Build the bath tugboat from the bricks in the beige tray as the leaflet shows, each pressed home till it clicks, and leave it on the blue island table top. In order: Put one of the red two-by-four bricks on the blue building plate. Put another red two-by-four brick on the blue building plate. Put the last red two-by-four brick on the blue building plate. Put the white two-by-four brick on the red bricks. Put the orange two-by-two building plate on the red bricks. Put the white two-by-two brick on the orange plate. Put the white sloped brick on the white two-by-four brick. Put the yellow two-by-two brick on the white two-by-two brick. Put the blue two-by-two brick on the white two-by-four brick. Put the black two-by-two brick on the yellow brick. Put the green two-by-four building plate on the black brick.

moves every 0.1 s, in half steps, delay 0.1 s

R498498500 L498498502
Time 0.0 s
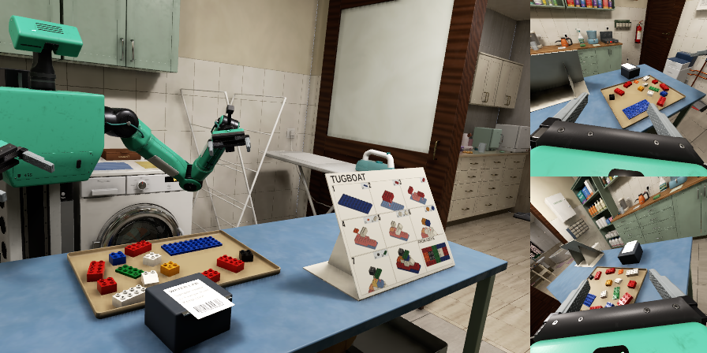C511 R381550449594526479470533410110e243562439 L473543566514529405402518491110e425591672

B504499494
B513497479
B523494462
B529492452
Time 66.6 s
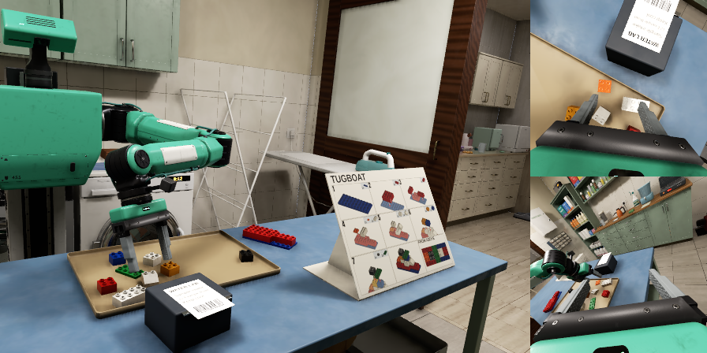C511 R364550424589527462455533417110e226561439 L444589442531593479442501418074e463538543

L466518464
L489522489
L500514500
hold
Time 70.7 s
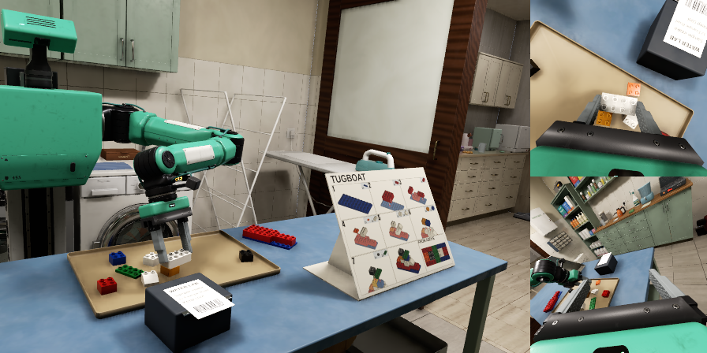C511 R364550424589527463455533417110e226561439 L457591462531593479444500417062e472538561

L560498588500496500500
L560498588500496500500
L560498586500496500500e510490588
L560498586500496500500
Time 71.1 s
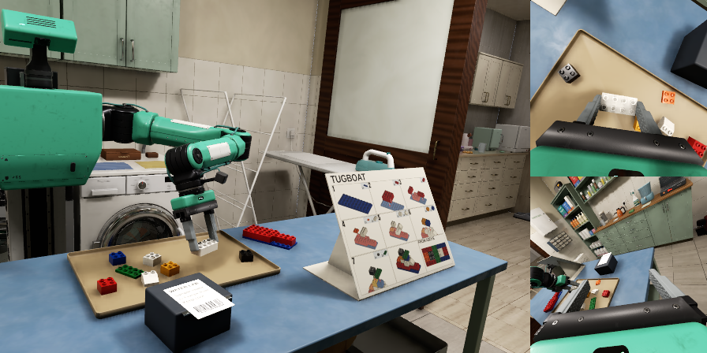C511 R364550424589527463455533417110e226561439 L470591481532593479446500416062e476538582

L558498589500496500500
L558498589502496500500
L560496586500496500500
L560498586500496500500
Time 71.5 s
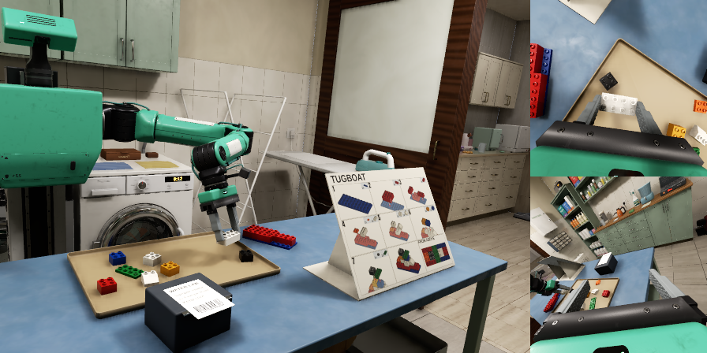C511 R364550424589527463455533417110e226561439 L483591500532593481449500414062e477536603

L558498589500496500500
L558496587500496500500
L560496586500496500500
L560498586502496500500
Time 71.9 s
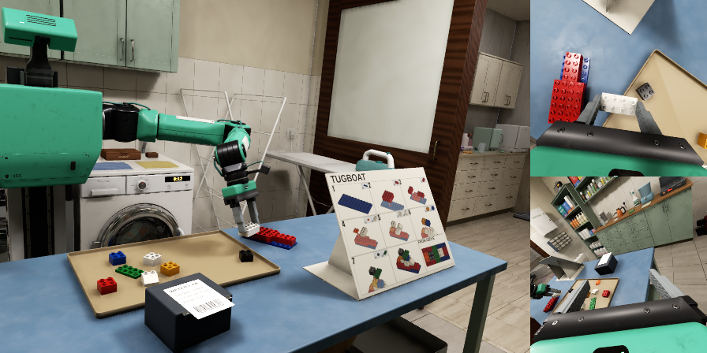C511 R364550424589527463455533417110e226561439 L496590519532593481451499413062e473535622

L555500583500496500500
L549504575500496498500
L536512556
L516522527500498500500
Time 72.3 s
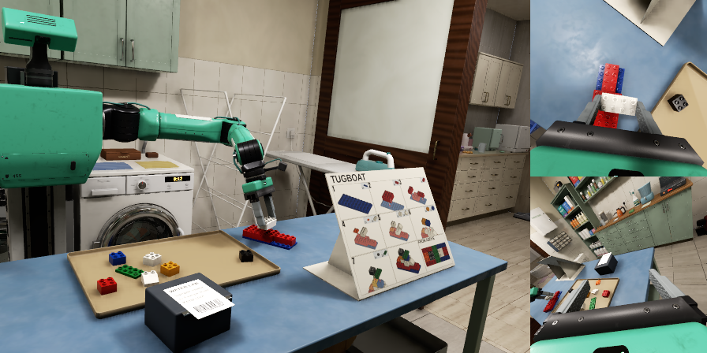C511 R364550425589527463455533417110e226561439 L509591536533593482454500411062e468533636

L503520508
L498508500
hold
hold
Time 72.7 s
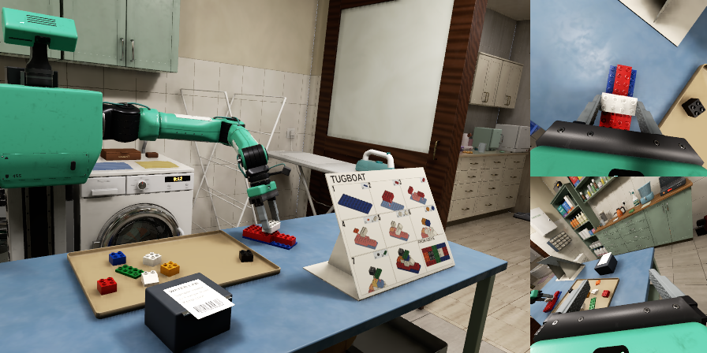C511 R364550424589527463455533417110e226561439 L511595540533593483455500411062e467533638

hold
hold
L498498500
L496498498
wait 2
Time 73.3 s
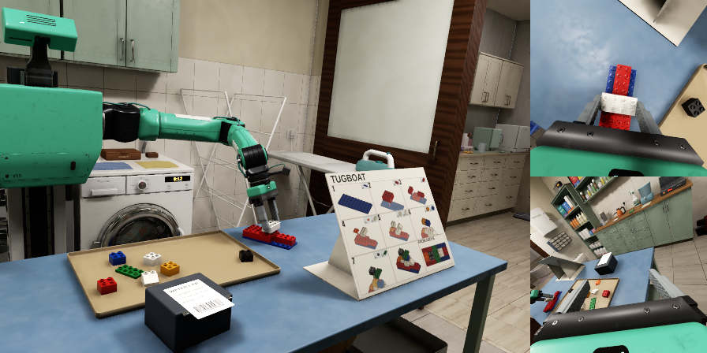C511 R364550424589527463455533417110e226561439 L511595539533593483455500411062e467533638

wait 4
L498500500
L498502500502500500500
L498504500
L498504500
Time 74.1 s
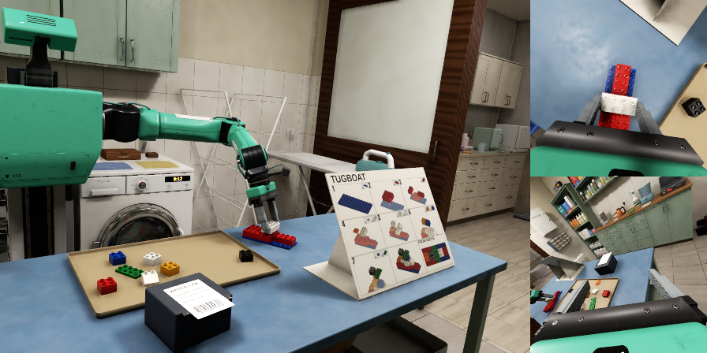C511 R364550425589527463455533417110e226561439 L510595539533593484455500411062e468533637

L498504500
L498504502
L498508502
L498512502
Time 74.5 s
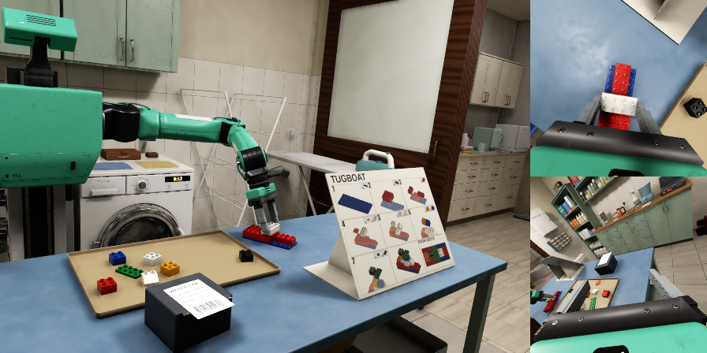C511 R364550424589527463455533417110e226561439 L510596539534593483455501411062e468534637

L498514502
hold
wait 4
L500518500
L500522500
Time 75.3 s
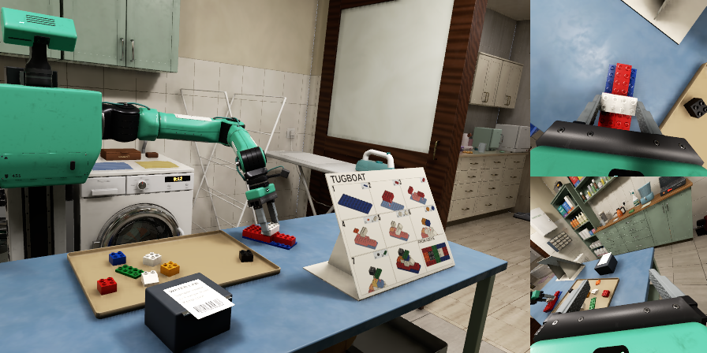C511 R364550424589527463455533417110e226561439 L510597539534593483455501411062e468534637

L500522500502500504500
L500518500502500506500
L500518502500500502500
L500518502498500494500
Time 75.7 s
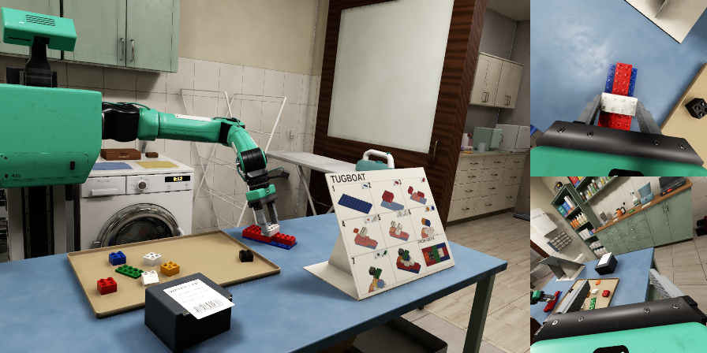C511 R363550425589526463455533417110e226561439 L510597539533593484455501411062e468534636

hold
hold
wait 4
L498508500
L496500500500500502511
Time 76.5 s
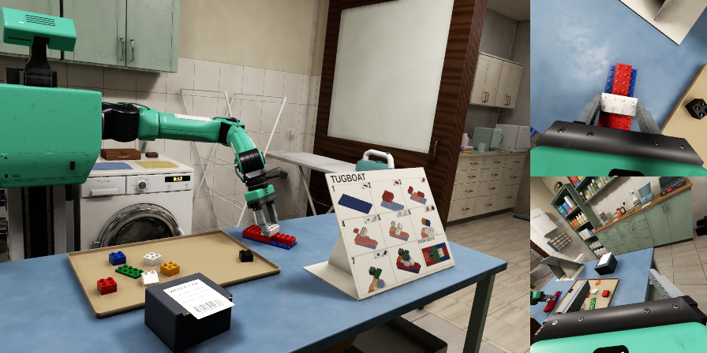C511 R363550424589526463455533417110e226561439 L510598539536591482455501411062e467534637

L496498498
L498496500
hold
L496494502
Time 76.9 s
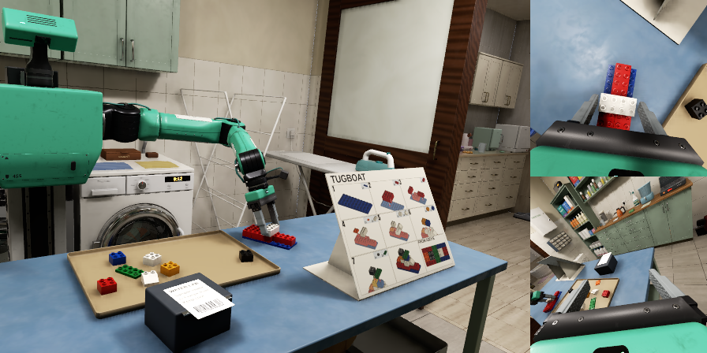C511 R364550424589527463455533417110e226561439 L510598539536592483455501411073e468534637

L498484500
L498470500
L494446494
L487430483500502502460
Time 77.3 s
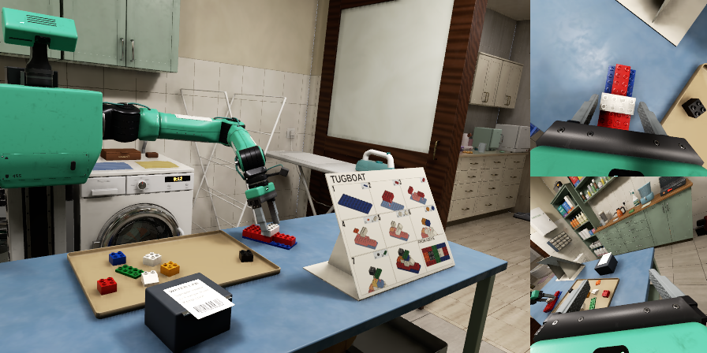C511 R364550424589527463455533417110e226561439 L510595539535592483455501411073e467533638

L469448452502502506500
L453478423507502510500
L446500407507502510500e534510406
L446504407505502510500e528508406
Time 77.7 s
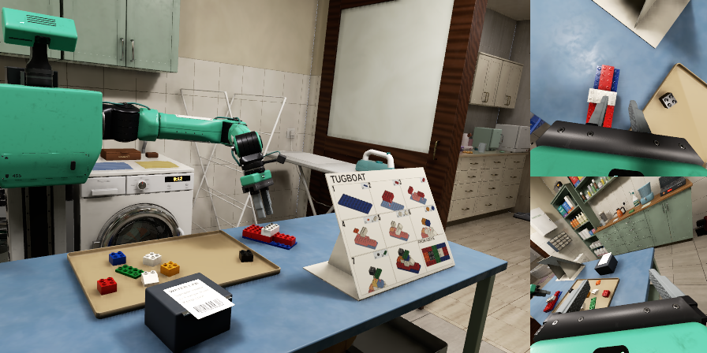C511 R364549425589527462455533417110e226561439 L504585529531594484453501412033e471534629

L444504409505502510500e524510402
L442506409507502512500e520510399
L442506407507502510500
L444504407505502510500
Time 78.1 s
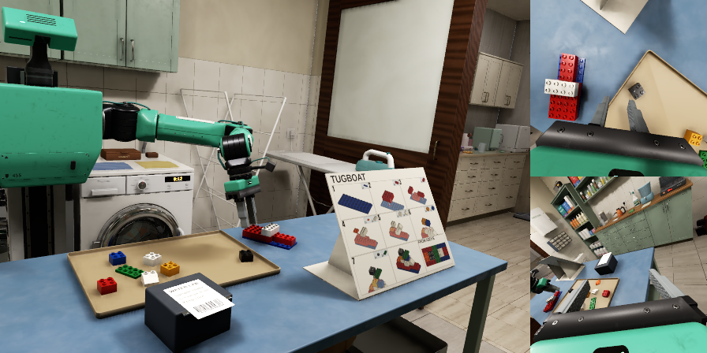C511 R364550425589527463455533417110e226561439 L493586509524596488452501412033e476536608

L444504407505502510500
L444504409505502510500
L442504409505502512500
L444504409505502512500
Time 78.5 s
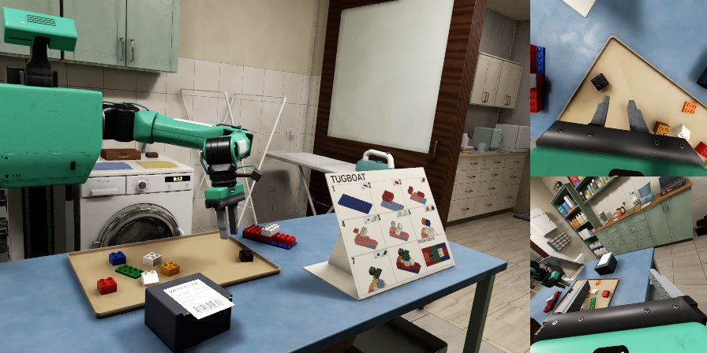C511 R364550424589527462455533417110e226561439 L481588488516598492451501413033e477538586

L444504409505502510500
L444506409505502510500
L444504409505502510500e465496398
L446504411505502510500e460496400
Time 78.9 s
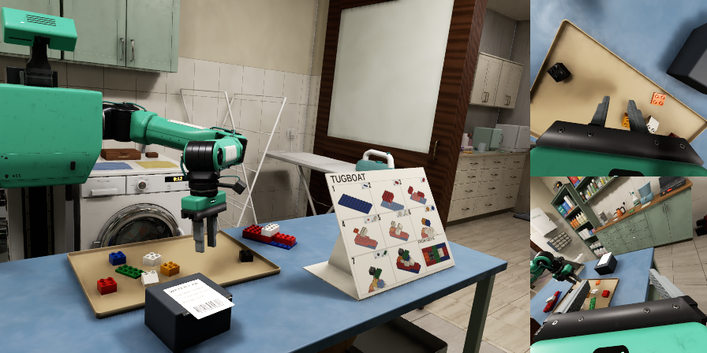C511 R364550424589527462455533417110e226560439 L469589468508600496450501414033e472540563

L449508417503502508500
L455516429503502508500
L473520458
L491522487500500502500
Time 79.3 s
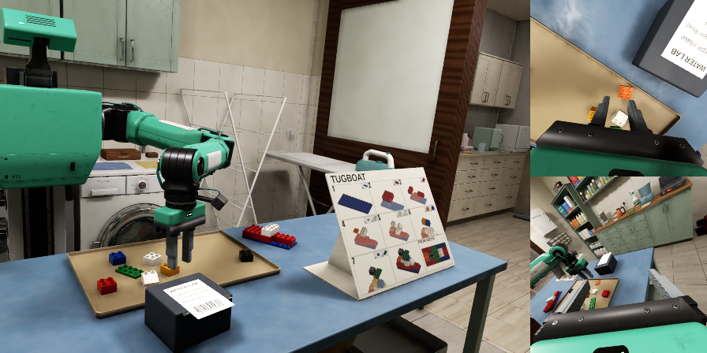C511 R364550424589527462455533417110e226561439 L458591450501600500448500414033e463540543

L500516502
hold
L500498504
hold
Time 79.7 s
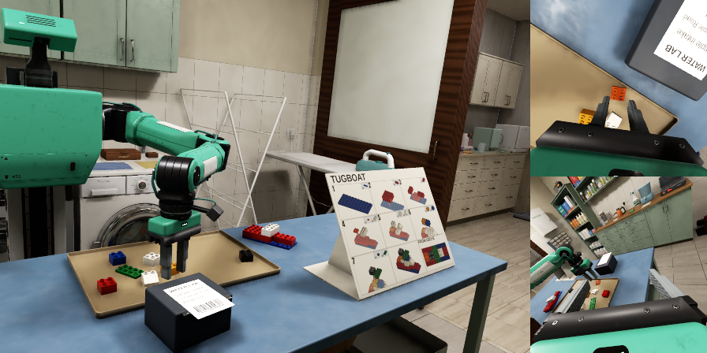C511 R364550424589527463455533417110e226561439 L456595448500600500448500414033e461541541

hold
hold
L500498504
L502498506
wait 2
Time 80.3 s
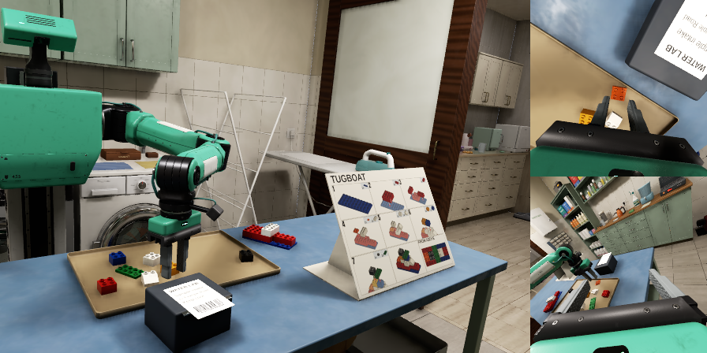C511 R364550424589527463455533417110e226561439 L457595448500600500448500414033e461541541

hold
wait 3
L500508502
L500518500
L500530500
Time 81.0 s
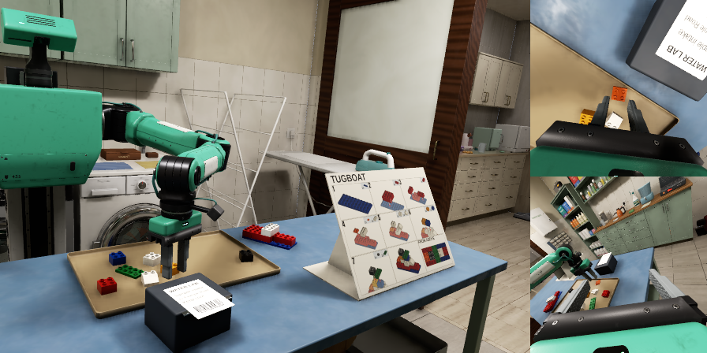C511 R364550424589527463455533417110e226561439 L457596448500600500448500414033e461542541

L500534502
L500530504
L500518504
L500508502
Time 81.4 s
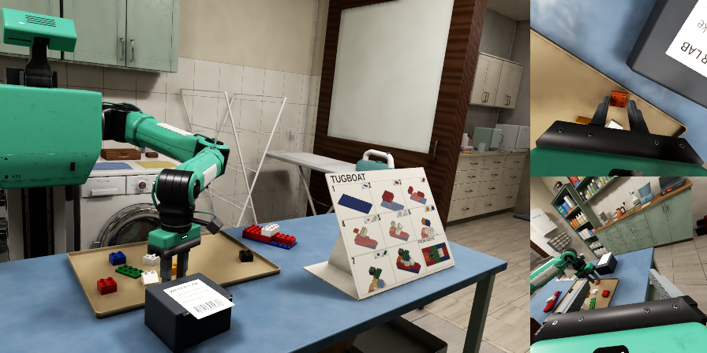C511 R364550424589527463455533417110e226561439 L457602448500600500448500414033e461545541

hold
hold
L500498504500500500466
hold
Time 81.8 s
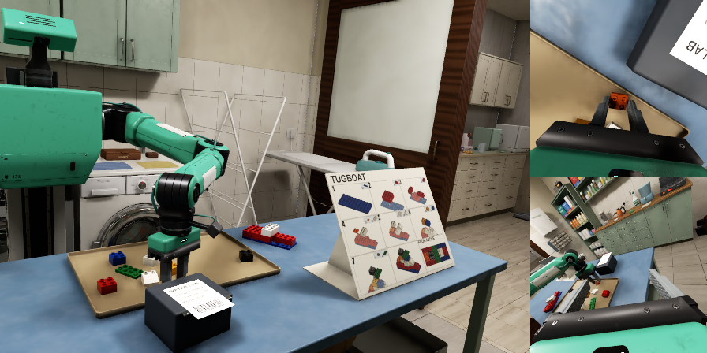C511 R364550424589527463455533417110e226561439 L457604448500600500448500414033e461545541

hold
L500498502
L500496502
L500486502
L500470504
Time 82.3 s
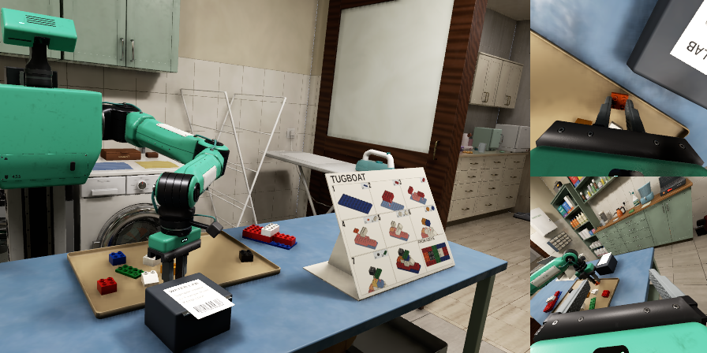C511 R364550424589527463455533417110e226561439 L457603448500600500448500414024e461545541

L505450516
L512438533
L522452563
L534476590500498500500
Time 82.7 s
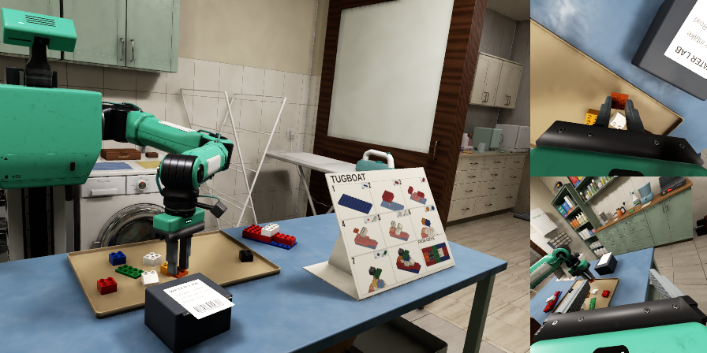C511 R363550424589526463455533417110e226561439 L459593453500600500448500414024e463541544

L541492602
L541494604500498502500
L539494602
L536494600502498500500
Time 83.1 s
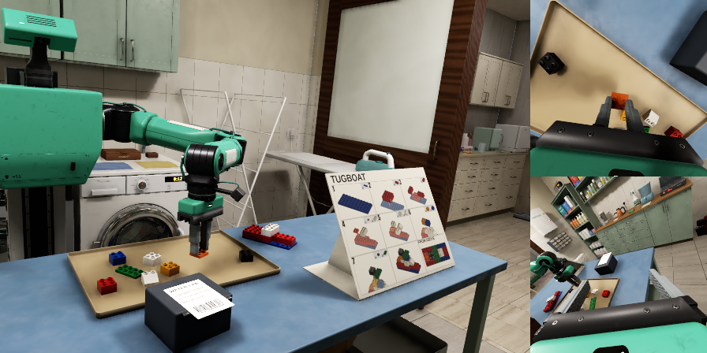C511 R364550424589527463455533417110e226561439 L467591474500600499450499414024e472540564

L536494600502498500500
L539492602500498502500
L539492602500498502500
L538492600500498500500
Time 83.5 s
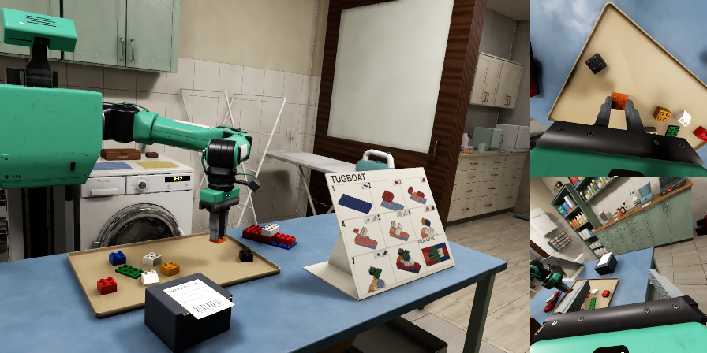C511 R364550424589527463455533417110e226561439 L476590496500600499451499413024e477540586

L538494600502498500500
L536494600502498500500
L536492600500498500500
L538492600500496500500
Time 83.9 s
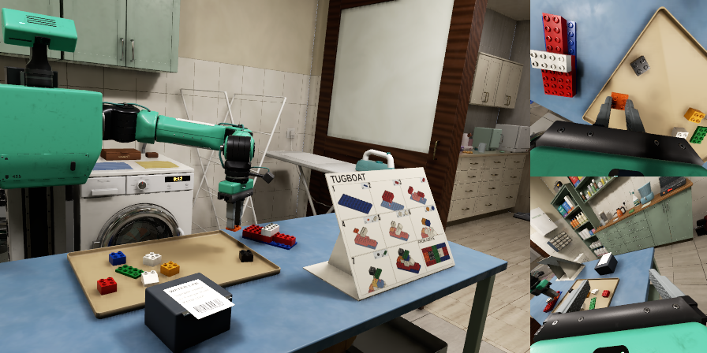C511 R364550424589527463455533417110e226561439 L484588517500600500452500412024e476538607

L538492600
L536494600e477482580
L534498592500498500500e476480570
L529504578
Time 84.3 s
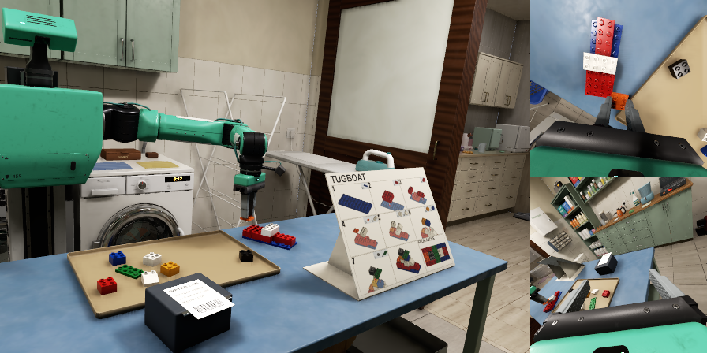C511 R364549424589527463455533417110e226561439 L492587538500600500454500411024e472535627

L517514549
L505522520
L500516502
hold
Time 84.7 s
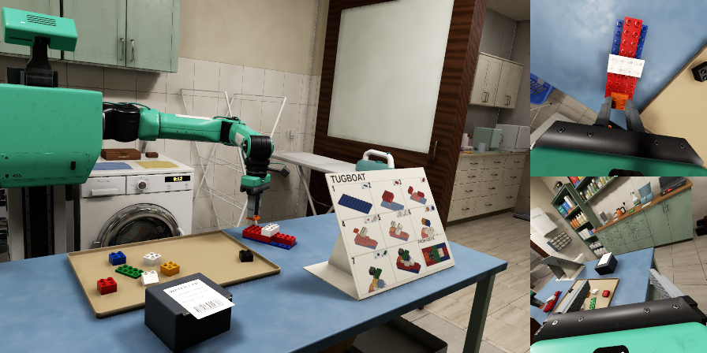C511 R364550425589527463455533417110e226561439 L496591547500600500454499411024e468533636

hold
hold
hold
hold
L496498498
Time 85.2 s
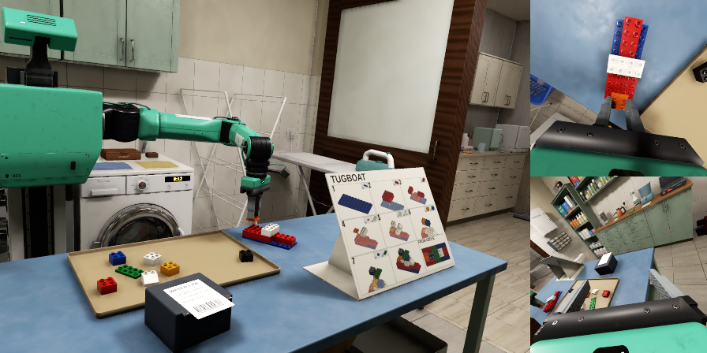C511 R364550425589527463455533417110e226561439 L496591547500600500454500411024e468533636

hold
hold
hold
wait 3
L498502500
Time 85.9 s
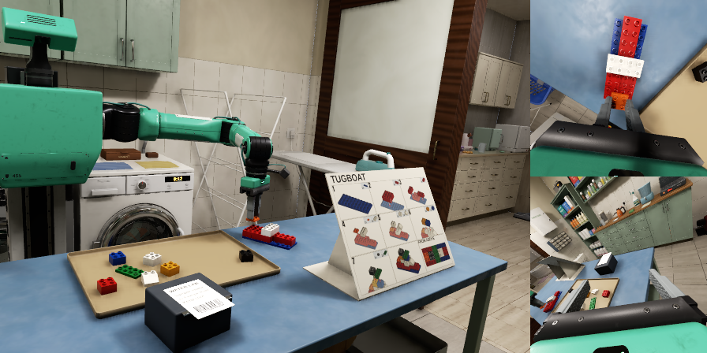C511 R364550424589527463455533417110e226561439 L496591547500600500454500411024e468533636

L498508500502500500500
L498516502
L498518502
L498516500
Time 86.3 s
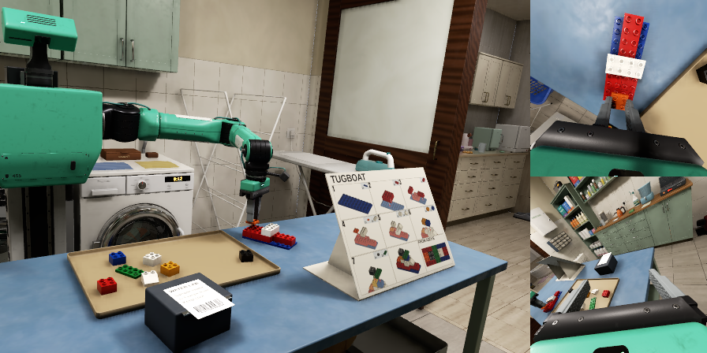C511 R364550424589527463455533417110e226561439 L496594547500600501454501411024e469534635

L498510500
L498508500
L498506500
L498504500
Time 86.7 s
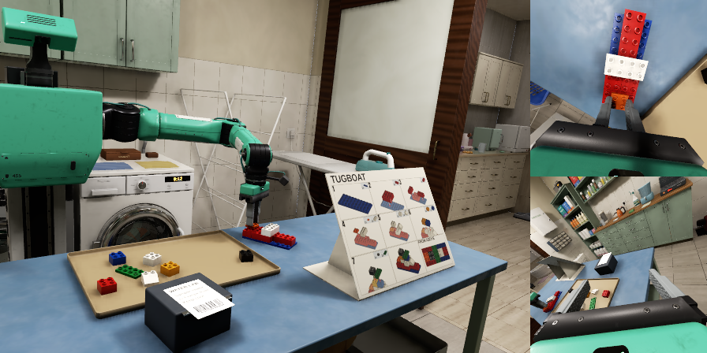C511 R364550424589527463455533417110e226561439 L496597547500600500454500411024e469534635

L498504502
L498508502
L498512502
L498514500
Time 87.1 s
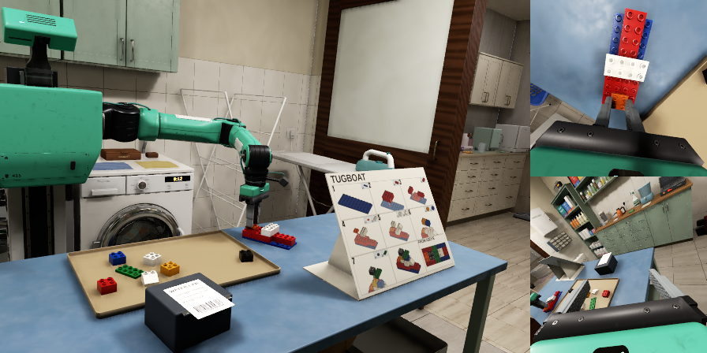C511 R364549424589527463455533417110e226561439 L496598547500600500454500411024e469534635

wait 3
L498510502
hold
hold
L498504500
L496498500500500502511
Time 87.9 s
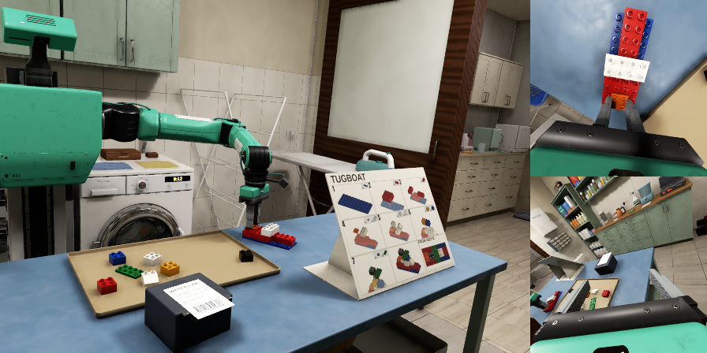C511 R364550424589527463455533417110e226561439 L496598547500600500454500411024e469535635

hold
L498498500500500500500
hold
hold
hold
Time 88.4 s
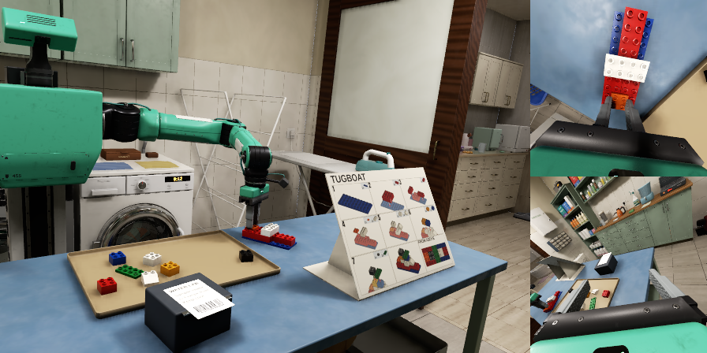C511 R364550424589527463455533417110e226561439 L495598546500600501454500411024e469535635

L498496502
L498486502
L496470500
L494446496
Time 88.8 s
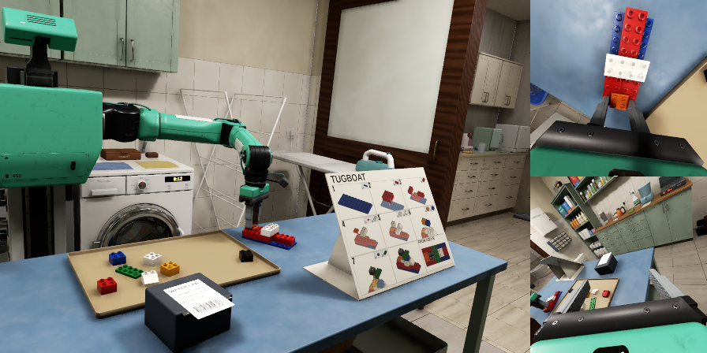C511 R364550424589527463455533417110e226561439 L495597547500600501454500411035e469535635

L487432489500500498507
L464448464498498494500
L442474440496498492500
L431494428495498490500
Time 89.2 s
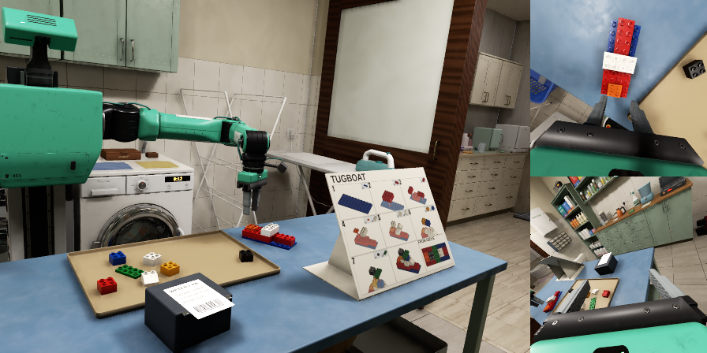C511 R364549425589527462455533417110e226561439 L492586543502600499455500411042e469533633

L431502424495498488500e520508443
L429504424495498488500e520508437
L429504424495498490500e520512431
L429506426493498490500e517512423
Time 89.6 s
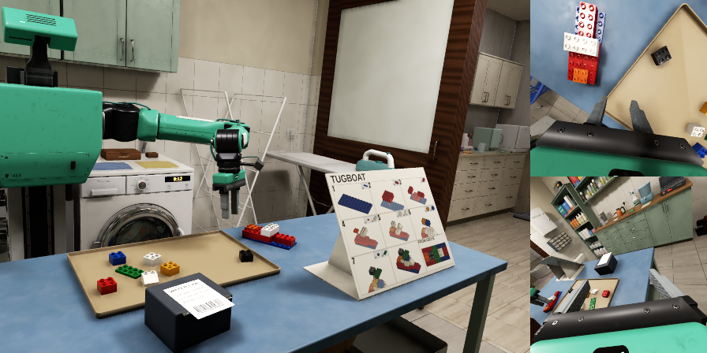C511 R364550424589527463455533417110e226560439 L477586527510599496456501410042e473535621

L429504426493498490500
L429502426495498490500
L429504426495498488500
L429504424493498488500
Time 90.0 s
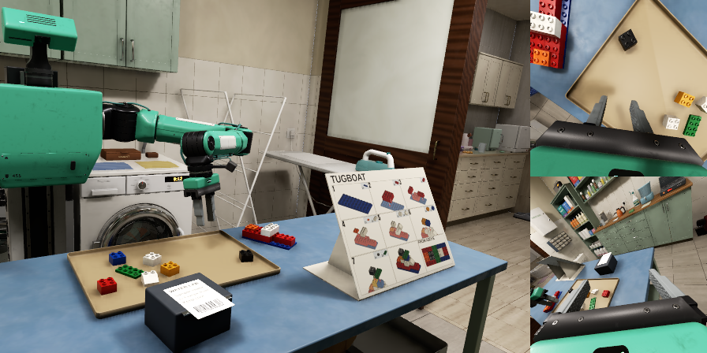C511 R364550424589527462455533417110e226561439 L462587510518598493458501409042e477538604

L431504426493498490500
L431504426495498490500e491510394
L431506428495498488500e485508393
L436508434493498490500e480510403
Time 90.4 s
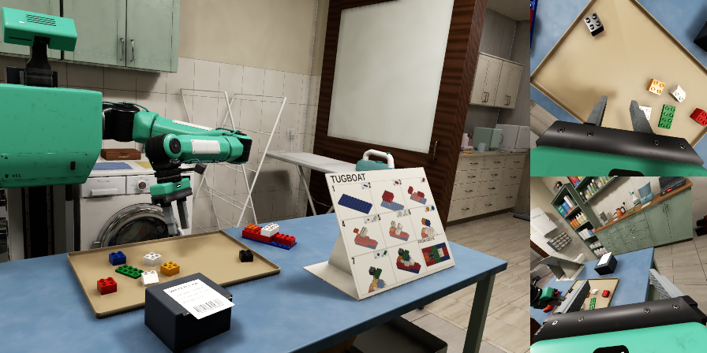C511 R364550424589527462455533417110e226561439 L447589494526596489460501409042e476541582

L446514445496498492500e479512419
L468520468
L487522491498500498500
L498514502
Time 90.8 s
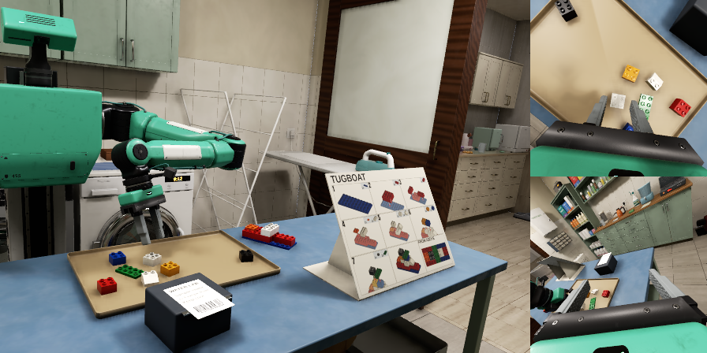C511 R363550424589527463455533417110e226561439 L436592482532594487461501408042e472544565

hold
hold
hold
hold
hold
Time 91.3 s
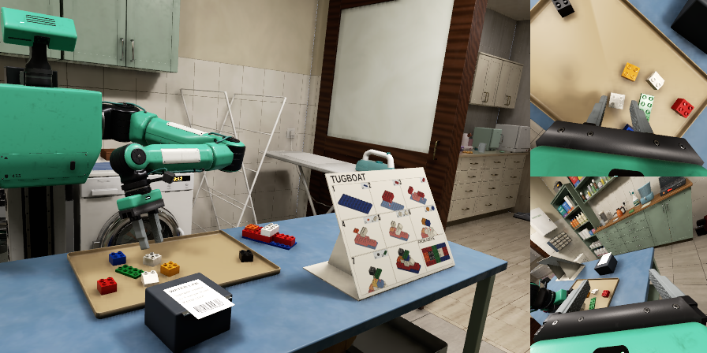C511 R364550424589527463455533417110e226561439 L436594482532594486461500408042e472545565

L502500504
hold
hold
L500498502
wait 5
L500508502
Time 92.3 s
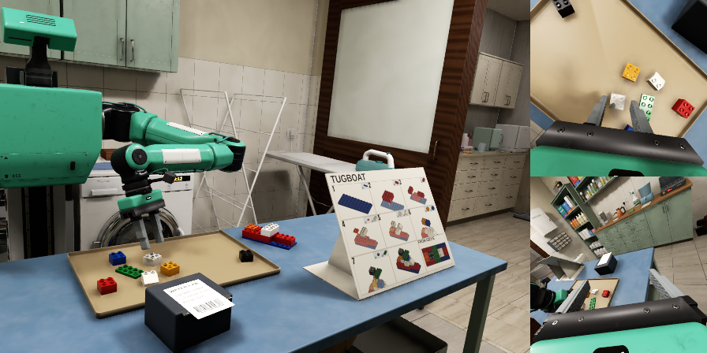C511 R364550424589527463455533417110e226561439 L436594482532594486461500408042e472545565

L498520504500502500500
L498530504
L500534504
L500528502
